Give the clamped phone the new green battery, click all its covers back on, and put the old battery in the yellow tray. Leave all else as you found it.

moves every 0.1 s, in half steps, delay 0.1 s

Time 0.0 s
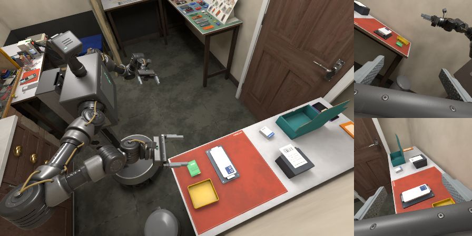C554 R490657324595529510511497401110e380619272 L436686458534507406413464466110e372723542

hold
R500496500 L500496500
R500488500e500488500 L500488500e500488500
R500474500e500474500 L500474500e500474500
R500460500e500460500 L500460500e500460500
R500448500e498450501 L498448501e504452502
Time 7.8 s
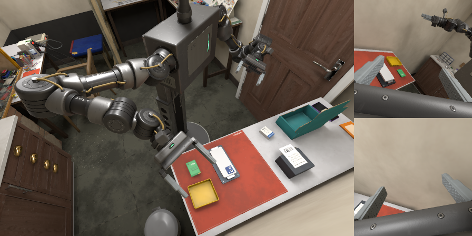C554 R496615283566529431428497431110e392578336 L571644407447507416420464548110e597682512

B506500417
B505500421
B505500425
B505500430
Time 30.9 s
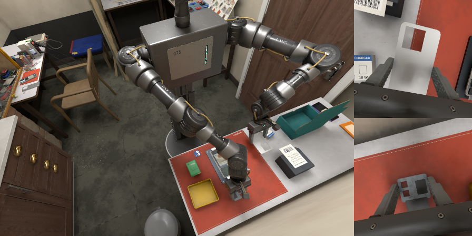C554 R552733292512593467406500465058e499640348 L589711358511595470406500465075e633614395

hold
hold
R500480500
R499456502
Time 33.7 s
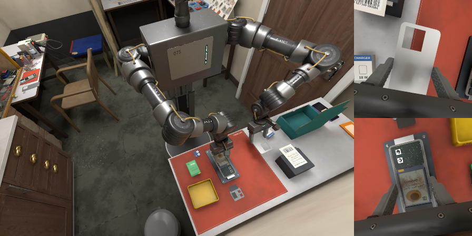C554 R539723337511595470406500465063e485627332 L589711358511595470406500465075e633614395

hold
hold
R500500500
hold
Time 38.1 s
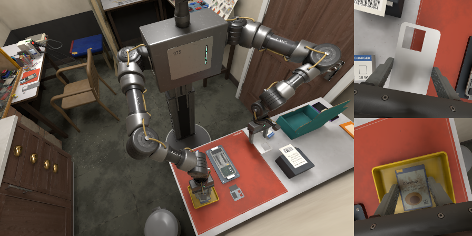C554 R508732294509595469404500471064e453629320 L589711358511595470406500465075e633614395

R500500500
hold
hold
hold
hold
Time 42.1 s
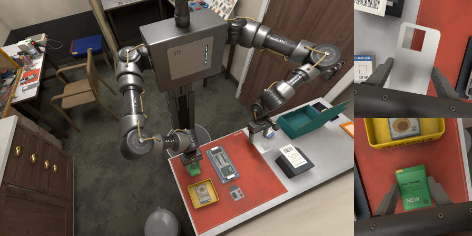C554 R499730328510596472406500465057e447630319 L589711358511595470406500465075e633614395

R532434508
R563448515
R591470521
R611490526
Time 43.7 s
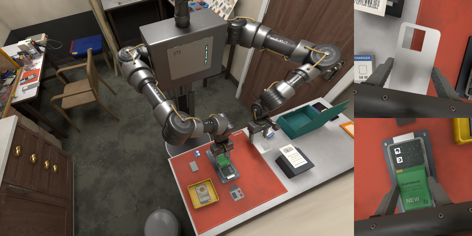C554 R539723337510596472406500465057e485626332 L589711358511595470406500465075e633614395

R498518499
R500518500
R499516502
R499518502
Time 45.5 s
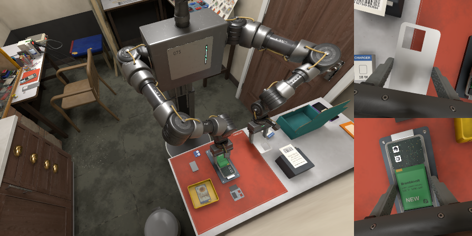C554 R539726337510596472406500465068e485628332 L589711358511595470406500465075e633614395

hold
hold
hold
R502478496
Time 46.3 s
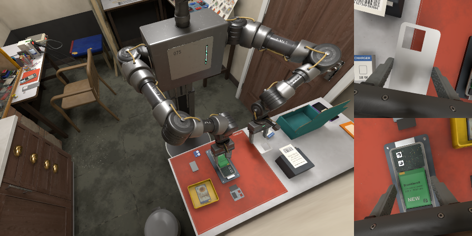C554 R540720334510595472406500465069e485624331 L589711358511595470406500465075e633614395

R531494398495500498500
R532498389493500497500
R532498389493500497500
R531498393493500497500
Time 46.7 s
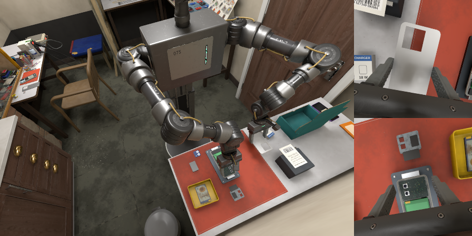C554 R545718316511594469406500465072e485622330 L589711358511595470406500465075e633614395

R530500399493500497500
R525500415
R520498437495500498500
R511498466
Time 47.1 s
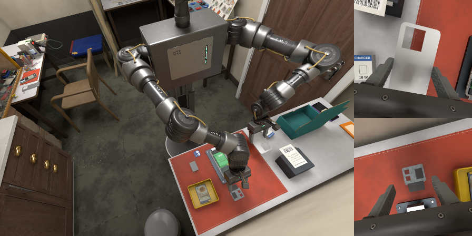C554 R551718296513593465406500465072e489624334 L589711358511595470406500465075e633614395

hold
hold
hold
hold
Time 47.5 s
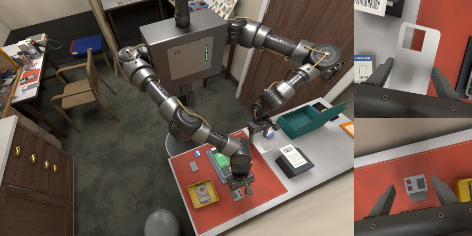C554 R552718292513592464406500465072e492625336 L589711358511595470406500465075e633614395

R500524500
R500548500
R499568502
R500566500
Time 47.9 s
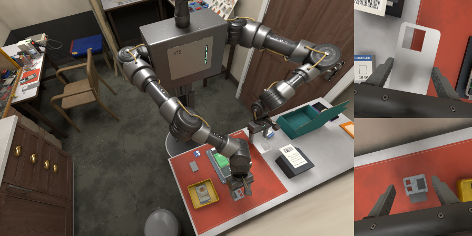C554 R552722292513592464406500466072e492628337 L589711358511595470406500465075e633614395

R500552500
R500536500
R500518500
hold
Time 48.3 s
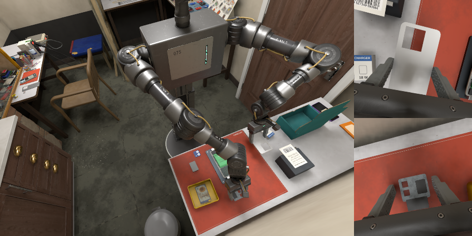C554 R552732292513592464406500466072e496637343 L589711358511595470406500465075e633614395

hold
hold
R498498499500500500474
hold
hold
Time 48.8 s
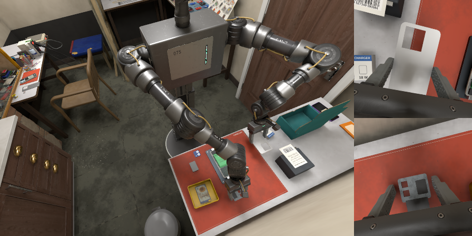C554 R552733292513592464406500465072e496638344 L589711358511595470406500465075e633614395

hold
hold
hold
R500490500
R500470500
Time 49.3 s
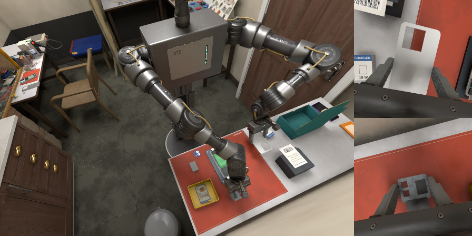C554 R552733292513592464406500465057e496638344 L589711358511595470406500465075e633614395

R498444504
R498426510e467444452
R491432529
R484452554
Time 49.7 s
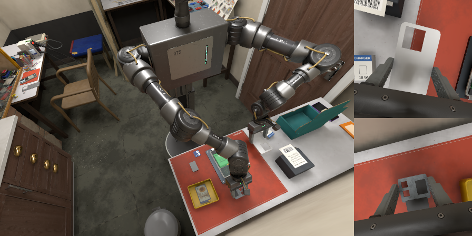C554 R552722293514592463406500466057e492631338 L589711358511595470406500465075e633614395

R479476581
R476492597
R475502600
R474508596
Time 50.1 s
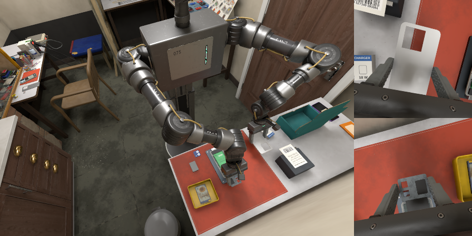C554 R548718308514592463406500465057e485625331 L589711358511595470406500465075e633614395

R480518574502500501500
R489532548
R495534520
hold
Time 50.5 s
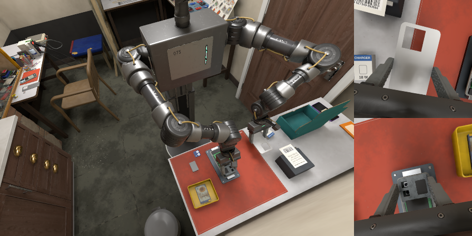C554 R545722321514592464406500465057e483628331 L589711358511595470406500465075e633614395

hold
hold
hold
R498502499
R498504499
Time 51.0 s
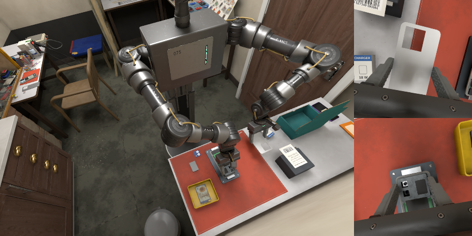C554 R545723321514592464406500465057e483630331 L589711358511595470406500465075e633614395

R498510499
R500512500
R500514500
R500514500
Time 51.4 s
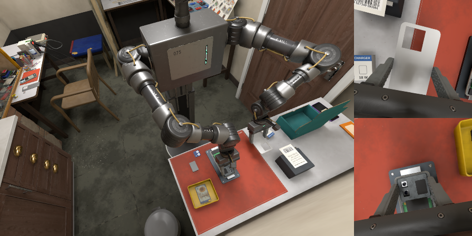C554 R545725321514592464406500465057e483631332 L589711358511595470406500465075e633614395

R500518500
R500522500
hold
R499522502
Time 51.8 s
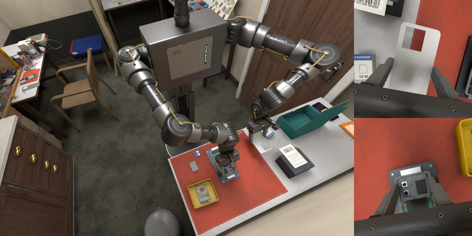C554 R545725321514592463406500465057e483632332 L589711358511595470406500465075e633614395

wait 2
R499510502
R499502502
R499500502
R499500502502500501511
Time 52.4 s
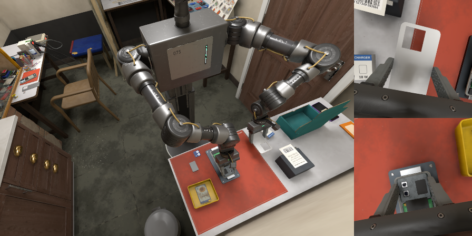C554 R545726321514592463406500465057e483632332 L589711358511595470406500465075e633614395

hold
hold
hold
hold
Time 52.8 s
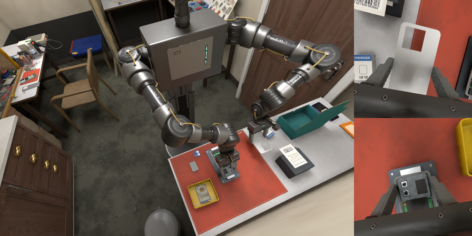C554 R545726321513592464406500466066e483632332 L589711358511595470406500465075e633614395

hold
R495476502
R487456509500500500484
R464454526502500501500
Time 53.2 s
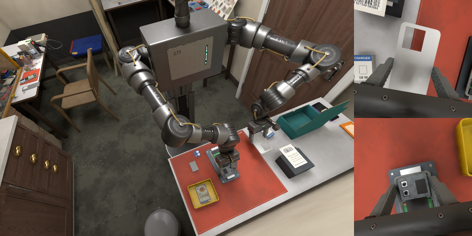C554 R544725321513592464406500465068e483631332 L589711358511595470406500465075e633614395

R440472545504500502500e465478475
R420488561505500502500e459486475
R411496567505500502500e468478479
R406502572505500502500e479472484
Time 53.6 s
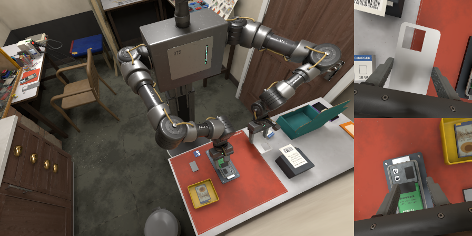C554 R535718328513593466406500465052e477626327 L589711358511595470406500465075e633614395

R406502572507500503500e486466487
R406502572507500503500e486482492
R411500567507500503500e493486497
R424502558e506484501
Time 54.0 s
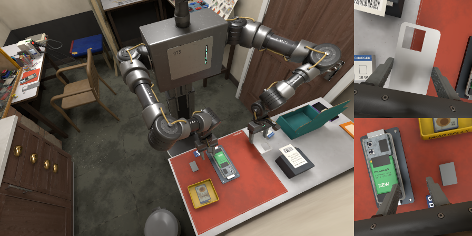C554 R518718341512594469406501465052e473622324 L589711358511595470406500465075e633614395

R444502543504500502500e509484500
R470502524
R489500510
hold
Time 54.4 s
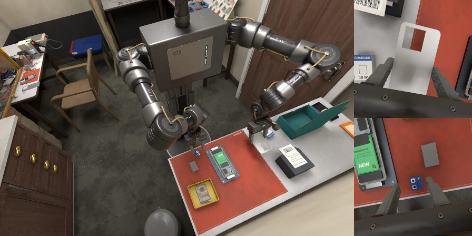C554 R506718350512595471406501465052e474620324 L589711358511595470406500465075e633614395

hold
R497524501
R497548501
R497566501
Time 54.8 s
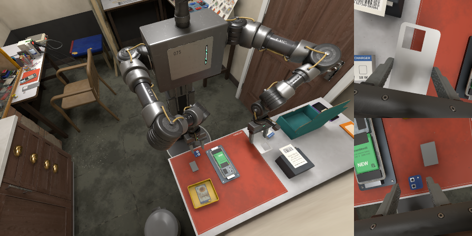C554 R506718350511595471406501465052e474620324 L589711358511595470406500465075e633614395

R499564497
R498554499
R498536499
R499518502500500500500
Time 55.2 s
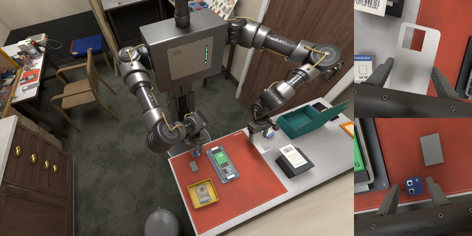C554 R506731350511595471406500465052e471631326 L589711358511595470406500465075e633614395

R500506500
hold
hold
R500500500500500500472
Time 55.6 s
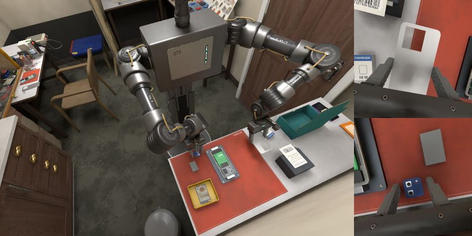C554 R506733350511595471406500465052e471633326 L589711358511595470406500465075e633614395

hold
hold
hold
hold
hold
